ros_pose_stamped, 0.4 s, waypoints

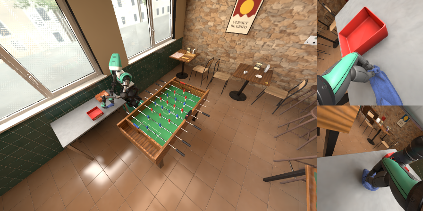R 418 174 42, 12 11 -99, 74 66 17, 0, tips 15 41 125, 16 54 126, 6 45 63, -10 43 56, -22 42 51. L 566 168 31, -22 -3 -98, -97 -14 22, 0, tips 16 -40 125, 22 -55 127, 3 -49 126, -13 -47 122, -27 -49 110. Base. Camera 635 1816 1436, -41 -53 -74, -74 67 -6
right_pose: {position: {x: 0.4182, y: 0.1742, z: 0.0424}, orientation: {x: 0.407, y: 0.909, z: 0.078, w: 0.033}}
right_gripper: {position: 0.0000}
right_thumb: {thumb_x: 0.0152, thumb_y: 0.0407, thumb_z: 0.1249}
right_index: {index_x: 0.0162, index_y: 0.0537, index_z: 0.1262}
right_middle: {middle_x: 0.0065, middle_y: 0.0453, middle_z: 0.0626}
right_ring: {ring_x: -0.0103, ring_y: 0.0427, ring_z: 0.0559}
right_little: {little_x: -0.0218, little_y: 0.0417, little_z: 0.0506}
left_pose: {position: {x: 0.5660, y: 0.1677, z: 0.0312}, orientation: {x: 0.751, y: -0.651, z: -0.072, w: 0.085}}
left_gripper: {position: 0.0000}
left_thumb: {thumb_x: 0.0165, thumb_y: -0.0398, thumb_z: 0.1247}
left_index: {index_x: 0.0217, index_y: -0.0545, index_z: 0.1268}
left_middle: {middle_x: 0.0029, middle_y: -0.0486, middle_z: 0.1257}
left_ring: {ring_x: -0.0127, ring_y: -0.0470, ring_z: 0.1220}
left_little: {little_x: -0.0271, little_y: -0.0487, little_z: 0.1095}
base: {forward: 0.0000, left: 0.0000, turn_left: 0.000}

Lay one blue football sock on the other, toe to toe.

right_pose: {position: {x: 0.4158, y: 0.1772, z: 0.0359}, orientation: {x: 0.403, y: 0.911, z: 0.081, w: 0.036}}
right_gripper: {position: 0.0003}
right_thumb: {thumb_x: 0.0210, thumb_y: 0.0822, thumb_z: 0.0997}
right_index: {index_x: 0.0262, index_y: 0.0112, index_z: 0.0980}
right_middle: {middle_x: 0.0065, middle_y: 0.0446, middle_z: 0.0627}
right_ring: {ring_x: -0.0105, ring_y: 0.0430, ring_z: 0.0557}
right_little: {little_x: -0.0213, little_y: 0.0417, little_z: 0.0505}
left_thumb: {thumb_x: 0.0212, thumb_y: -0.0813, thumb_z: 0.0994}
left_index: {index_x: 0.0185, index_y: -0.0263, index_z: 0.1128}
left_middle: {middle_x: 0.0055, middle_y: -0.0356, middle_z: 0.1179}
left_ring: {ring_x: -0.0126, ring_y: -0.0476, ring_z: 0.1219}
left_little: {little_x: -0.0279, little_y: -0.0496, little_z: 0.1095}
base: {forward: -0.0002, left: 0.0001, turn_left: 0.000}
